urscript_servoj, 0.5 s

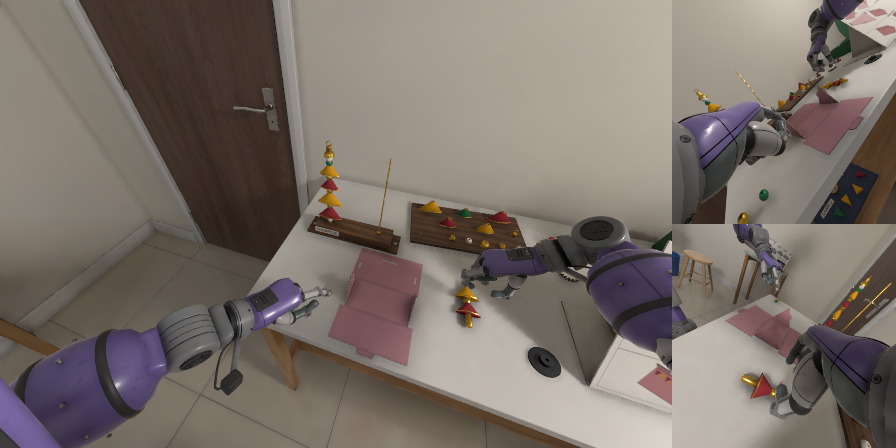R joints 67 36 -36 59 95 -87 -81, 518 -222 69, -9 16 -98, 7 99 16, 22, tips 16 21 106, 17 72 108, 6 44 74, -10 40 66. L joints 6 52 -21 128 24 -25 15, 387 144 66, 35 -24 -91, -74 52 -42, 0, tips 33 -78 94, 29 -109 121, 5 -40 64, -10 -38 59. Torso joints 455. Base. Camera 155 19 565, 70 17 -69, 23 -97 0
servoj([1.1724, 0.6329, -0.6230, 1.0284, 1.6599, -1.5113, -1.4127]) # right
rq_move(196) # right
set_thumb([0.016, 0.021, 0.106]) # right
set_index([0.017, 0.072, 0.108]) # right
set_middle([0.006, 0.044, 0.074]) # right
set_ring([-0.010, 0.040, 0.066]) # right
servoj([0.1018, 0.9101, -0.3624, 2.2309, 0.4147, -0.4279, 0.2626]) # left
rq_move(255) # left
set_thumb([0.033, -0.078, 0.094]) # left
set_index([0.029, -0.109, 0.121]) # left
set_middle([0.005, -0.040, 0.064]) # left
set_ring([-0.010, -0.038, 0.059]) # left
set_torso([0.455])
set_base([0.000, 0.000, 0.0000])

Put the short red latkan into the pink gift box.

servoj([1.2143, 0.5550, -0.6742, 0.8717, 1.5894, -1.5027, -1.5109]) # right
rq_move(197) # right
set_thumb([0.017, 0.021, 0.107]) # right
set_index([0.017, 0.073, 0.108]) # right
set_middle([0.006, 0.044, 0.075]) # right
set_ring([-0.010, 0.040, 0.067]) # right
servoj([0.1010, 0.9101, -0.3622, 2.2312, 0.4144, -0.4276, 0.2626]) # left
set_thumb([0.033, -0.077, 0.094]) # left
set_base([0.000, 0.000, -0.0001])
